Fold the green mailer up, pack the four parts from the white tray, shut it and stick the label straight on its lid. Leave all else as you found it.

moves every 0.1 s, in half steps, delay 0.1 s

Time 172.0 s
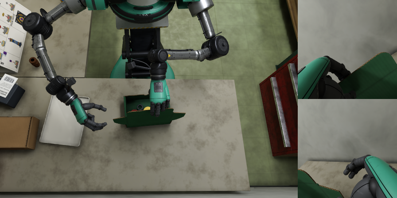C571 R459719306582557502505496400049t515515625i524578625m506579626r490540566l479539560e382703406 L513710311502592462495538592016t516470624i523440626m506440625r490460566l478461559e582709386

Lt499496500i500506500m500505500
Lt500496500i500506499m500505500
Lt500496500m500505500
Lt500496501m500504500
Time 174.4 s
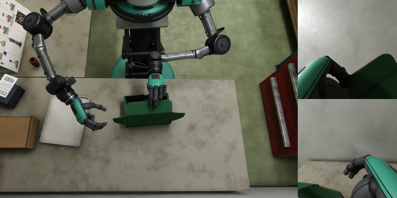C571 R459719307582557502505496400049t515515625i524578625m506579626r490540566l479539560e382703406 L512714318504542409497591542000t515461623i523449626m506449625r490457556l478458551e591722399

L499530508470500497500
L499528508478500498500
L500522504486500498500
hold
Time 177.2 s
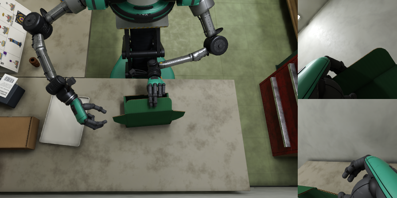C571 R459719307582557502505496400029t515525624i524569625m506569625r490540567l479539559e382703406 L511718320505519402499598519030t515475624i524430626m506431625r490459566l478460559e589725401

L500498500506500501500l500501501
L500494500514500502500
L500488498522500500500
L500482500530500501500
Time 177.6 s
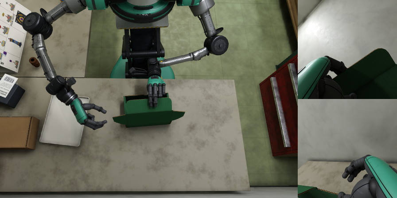C571 R459719306582557502505496400029t515525624i524569625m506569625r490540567l479539559e382703406 L512718320505525403498597525028t515475624i524433625m506431625r490459566l478461560e590725401

L498478500534500502500i499501500e507484491
L498478500536502502500i499500501e504482486
L500480498536500502500i500498501e502482484
L504480496538500502500
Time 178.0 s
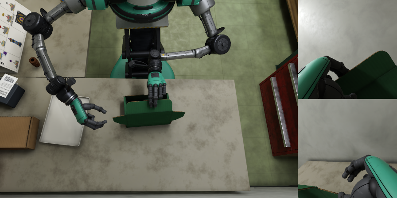C571 R459719306582557502505496400029t515525624i524569625m506569625r490540567l479539559e382703406 L511715320504549413498587549028t515475624i523433626m506431625r490459566l478461560e591722400

L505480494538500502500
L507482495536500502500
L507484493536500502500
L509482493536500502500
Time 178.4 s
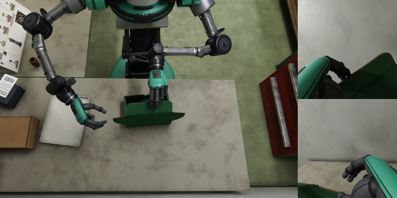C571 R459719306582557502505496400029t515525624i524569625m506569625r490540567l479539559e382703406 L513712320504570429497571570029t515475624i524432626m506431625r490459566l478461560e590719396

L515476496536500502500e494470477
L524470503536500502500
L541460512534500504500
L556456520529502507500
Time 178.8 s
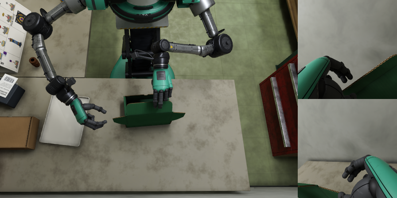C571 R459719306582557502505496400029t515525624i524569625m506569625r490540567l479539559e382703406 L516707320502586450496550586029t515475624i524432626m506431625r490459566l478461560e589713392

L561466515522502517500
L558484504518504524500
L555500494513504530500
L554506488508504535500
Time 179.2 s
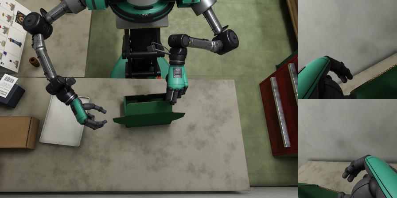C571 R459719306582557502505496400029t515525624i524569625m506569625r490540567l479539559e382703406 L528702323489593464493536593029t515475624i524432626m506431625r490459566l478461560e595711395

L552510486508504537500e545514553
L552510486508504535500
L552510488508504535500
L552512488508504535500
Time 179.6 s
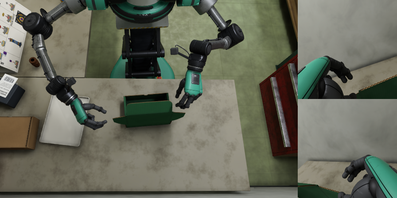C571 R459719306582557502505496400029t515525624i524569625m506569625r490540567l479539559e382703406 L538704320465589471488527596029t515475624i524432626m506431625r490459566l478461560e604714406

L550518487508502535500
L545526489508502535500
L539536492508504535500
L537544492508504535500
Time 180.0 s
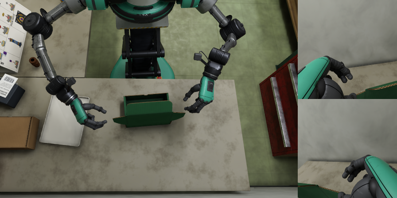C571 R459719306582557502505496400029t515525624i524569625m506569625r490540567l479539559e382703406 L547708318442578477484517597029t515475624i524432626m506431625r490459566l478461560e609717415

L535548492508504535500
R504502500 L531550493508504535500
R518514502 L509550491507502529500
R536528506500502500500 L485552490504502521500
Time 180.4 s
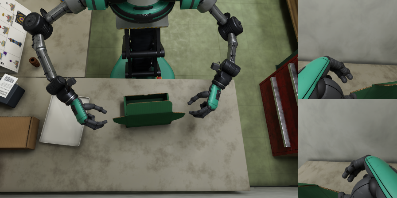C571 R460719306582557502505496400029t515525624i524569625m506569625r490540567l479539559e382703406 L553717316423562484485507599029t515475624i524432626m506431625r490459566l478461560e610722423

R548540507 L463548490
R554542506500502500500 L453540491502500502500
R544532505 L461526492
R530520503500502500500 L476516495
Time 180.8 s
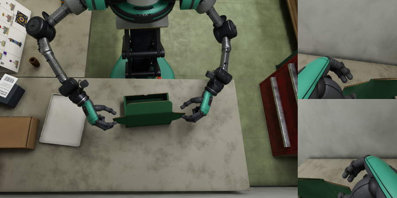C571 R470727308582557501504496400029t515525624i524569625m506569625r490540567l479539559e384706404 L545727314419557486485504599029t515475624i524432626m506431625r490459566l478461560e605728423

R514510502 L488506499
R504502500
hold
hold
Rt500504500i500495500m500495500 Lt500495500i500507499m500505500
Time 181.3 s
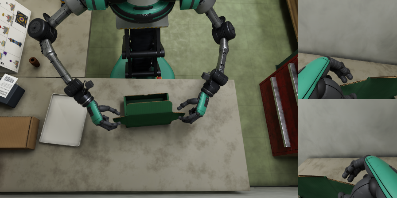C571 R473729308582557501503496400029t515525624i524569625m506569625r490540567l479539559e386708403 L543728314420558485485504599029t515475624i524432626m506431625r490459566l478461560e603729422

hold
Rt500504500i500495500 Lt500495500i500506500m500505500
Rt500504500i500495500m500495500 Lt500496500i500505500m500505500
Rt500504500i500495500m500495500 Lt500496500i500504500m500505500
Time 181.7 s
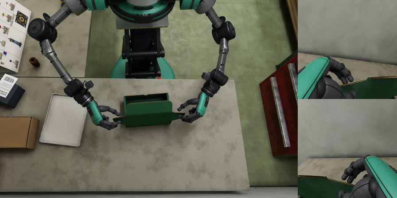C571 R473729308582557500503496400020t515529624i524564625m506564625r490540567l479539559e386708403 L543728314420558485485504599018t515470624i524438625m506436625r490459566l478461560e603729422

Ri500495500 Lt500496500i500506500m500505500
Rt500504500i500495500m500495500 Lt500496500i500505500m500505500
Rt500504500i500495500m500495500 Lt500496500i500505500m500505500
Ri500495500m500495500 Lt500496500i500506500m500505500
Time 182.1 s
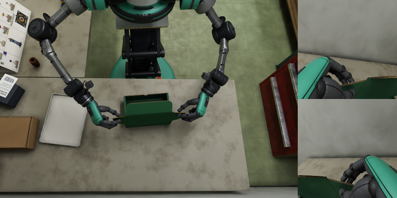C571 R473729308582557500503496400010t515533624i524558626m506558625r490540567l479539559e386708403 L543728314420558485485504599007t515466624i524445626m506442625r490459566l478461560e603729422

Rt500504500i500494500m500495500 Lt500495500m500505500
Rt499504500i500495500m500495500 Lt500495500i500500499m500505500
Rt499504500 Lt500498499i499504498m500501499
Rt500502499i499498499m500499499r500500499 Lt501492497i498506498m500503498r500500498l501499498
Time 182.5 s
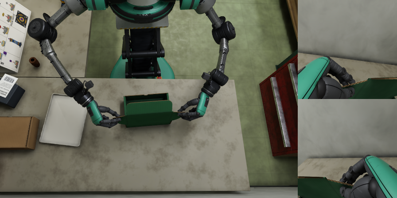C571 R473729308582557500503496400001t515537625i524552626m506553626r490540567l479539559e386708403 L543728314420558485485504599000t515463625i524447625m506447626r490459566l478461560e603729422

Rt501509497i498495498m500497498r500500498l500500499 Lt502486494i498510497m499506496r500500497
Rt502515494i498493497m499494496r500500497l501500497 Lt502483494i497510497m499508496l501500497
Rt502517494i498492497m499493496r500500497 Lt502483494i497510496r500500497l501500497
R500500502500502500500i498491497m499492496r500500497 L500500502500498500500r500500497
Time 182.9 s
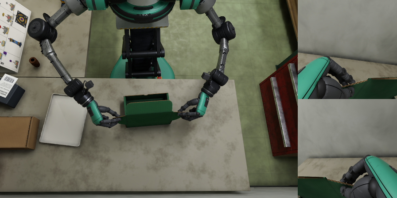C571 R473729308582557501503496400000t515538624i523551625m506552625r490540564l479539558e386708403 L543728314420557485485504599000t515462624i524449626m506448625r490459564l479461557e603729422

R500498502502506500500r500500497l501500498 L498500504502494500500r500500497l500500498
R499498506504512500500r500500497l500500498 L495500510504486500500r500500497l500500498
R501498510506520499500r500500497l500500498 L491500513506476503500
R502498514506528499500r500500497l500500498 L486500517508470503500r500500497l500499498
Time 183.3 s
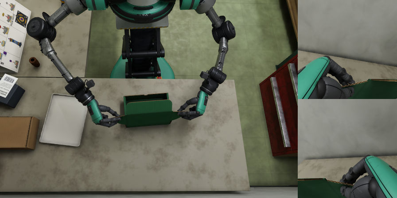C571 R473729308582557496497498400000t515538624i524550626m505552625r490540561l479539555e385707403 L543728315421558480477502597000t514461624i524449626m506448625r490460560l479461554e604729423

R504498517508532499500 L482500518508468503500
R508498519508532499500i498493497r500501497l500501498e497506510 L482500518508466503500
R512500519508534497500e503514506 L480500518508466505500i498508497r500499498l500499498
R516500520509534495500 L478500516507466507500
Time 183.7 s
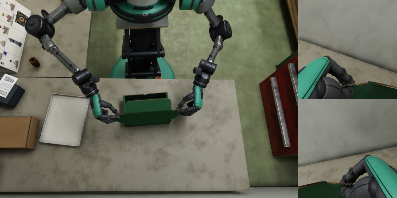C571 R472729311579558481474503403000t513539624i523549625m505553625r491541558l479540553e383706406 L542728317426558465454496589000t513461624i524450625m506446625r490460558l479460553e601733427

R520500520509534493500t505515495m500489495r499501499l500501499 L476500516507466507500
R522500520509534493500 L474500515507466507500t505486495m500511495r499499499l500499499
R524500521507534493500 L470500513505466509500e455528489
R526500519507534493500t506513495i498491496m499488494r500502499l500501499 L469500511505466509500t506487495i497511496m499512494r499498499
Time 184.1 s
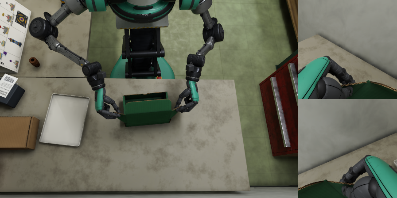C571 R473729314574557464450510414000t513540623i524552626m506554626r490542556l478541551e385711407 L540728320435557449433490574000t513459623i524448626m507446626r490458556l478458551e594739428

R526500517507534493500 L471500511505466509500
R525500515507534493500 L473500509505466509500i496513495m498508496
R525500513505534490500t504516494i497489496m500492496 L473502507503466510500
R527500511505534490500e553536472 L471502505501468510500t503483494i496511496m500506497
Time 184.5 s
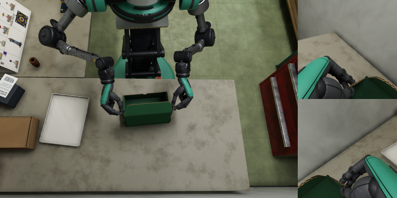C571 R477729316566555448431516430000t515538624i525552626m506552625r490543556l478542551e392719403 L536728321447555435417483554000t515462624i525448626m505448625r490457556l478458551e583744425

R527500511505534490500e558532468 L472502503501468508500
R529500509503532492500 L472502503503468508500
R529502511503530492500 L470504503503470510500e451502473
R528506519503526490500 L469508511501474510500e468500480
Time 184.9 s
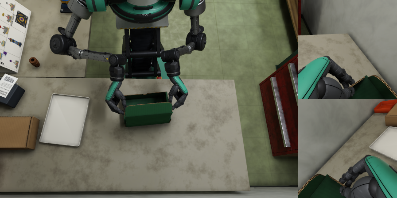C571 R480729317553553433416522450000t516538624i525553626m507553625r490543556l478542551e403726398 L533728322462553424408478531001t515462624i524447627m506446625r490457556l478458551e572747421

R525514531501518492500 L469516525499482506500e478504500
R519526544501508494500 L472526537500492504500e487512523
R514538554502500498500 L473540549e501516542
R510552555t503516494m497487494e495534546 L476554552504504502500i497513495m499510495e512516554
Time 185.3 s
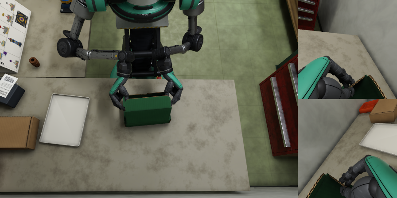C571 R481731323545550426411525463002t516538624i526554627m508555626r490543556l478542551e410731397 L530730328472550418405475518001t514462624i524446627m507445626r490457556l478458551e567748421

R507562551e499546566 L481564546e518514556
R505568543e504548575 L486568539e520510556
R504572533i495486494m499490494e502540573 L489570529e521506551
R504564523e498524554 L492562521
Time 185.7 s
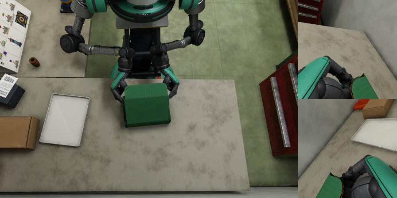C571 R481742334545550426411525462001t517537624i526554627m506552626r490543556l478542551e409739409 L529742338471550418405475518001t515462624i524445627m507447625r490457556l478458551e571751433

R504548517m500493496e495510532 L493546513
R503530508 L493530507m499507497
R504518504
hold
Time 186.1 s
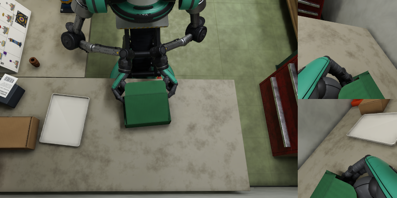C571 R480750336546550426411525462000t517537624i526553626m506551624r490543556l478542551e408742417 L528749341471550419405474519000t515462624i524446627m506448625r490457556l478458551e574751439

hold
R506506501
Lt501490497i498508498m500503499
Ri494486495m500495498 Lt500499500i500501500m500501500
Lt500501500i500499500m500499500
Lt500501500i500498500m500498500
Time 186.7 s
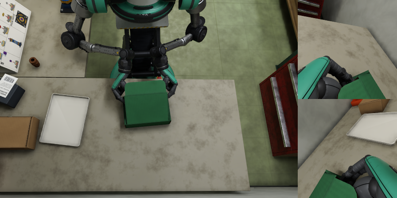C571 R480750337546550427411525462000t517537624i525553626m506551625r490543556l478542551e408742417 L528750341470550419405474519002t516463625i525444627m506448625r490457556l478458551e574751439

Lt500502500i500497500m500497500
Lt500502500i500497500m500497500
Lt499508499i500487499m500492500r500501502l500501501
Lt499515499i500483498m500487500r500502506l501502505
Rt500517494i496486494 Lt499517498i499481495m500487500r500501505l500502504
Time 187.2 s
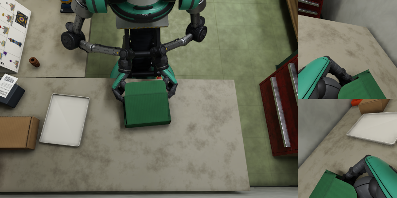C571 R480750337546550427411525462000t518537624i524553627m506551625r490543556l478542551e408742417 L528750341469551419405474519009t515467625i524441628m506443625r490457556l478458551e574751440

Lt500515499i499489497m500490500r500501503l501502504
Li500499500m500494500r500502504l501501504
Lt500501500i500499501m500498500r500501505l501501505
Lt500494501i500502501m500499500
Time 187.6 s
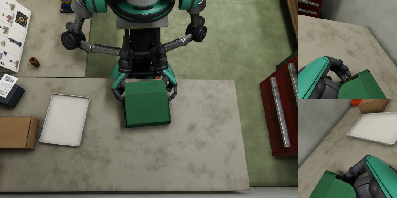C571 R480750336546550427411525462000t517537624i523553626m506551625r490543556l478542551e408742417 L528750341469551420406474520042t515484623i523425624m506429625r490459562l478461556e574751439

Li500503501
Rt499517493m499496498
Lt500499500i500499500
Lt501494499i500502499m500504499r500500499l500499499
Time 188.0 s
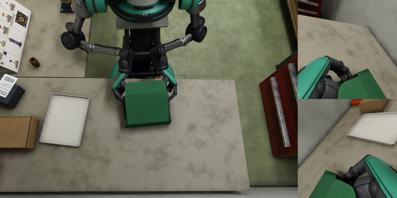C571 R480750336546550427411525462000t517537624i523553626m506551625r490543556l478542551e408742417 L528750341469551420405474520035t515479624i524428626m506428625r490460566l479461560e574751439

Lt501492499i500503499m500505499r500500497l501500497
L500500504
L498498514t500495499i500503500m500505499r500500497l501500497
L499496526500500498500t500499500i500501500m500503500r500500497l501500497
